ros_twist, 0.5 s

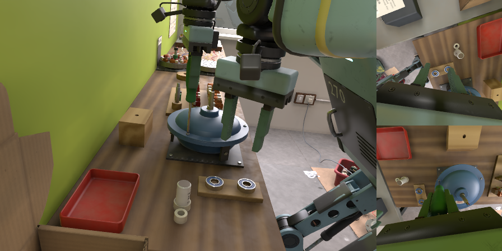R 494 54 210, 0 0 -100, 18 -98 0, 27. L 400 268 183, 2 0 -100, 87 -50 2, 45. Base. Camera 484 689 387, 1 -91 -42, -99 -5 9

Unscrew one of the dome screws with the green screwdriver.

right_twist: {linear: {x: -0.004, y: 0.005, z: 0.000}, angular: {x: 0.00, y: -0.02, z: 2.09}}
right_gripper: {position: 0.000}
left_twist: {linear: {x: 0.000, y: 0.000, z: 0.000}, angular: {x: 0.00, y: 0.00, z: 0.00}}
left_gripper: {position: 0.045}
cmd_vel: {linear: {x: 0.000, y: 0.000}, angular: {z: 0.000}}
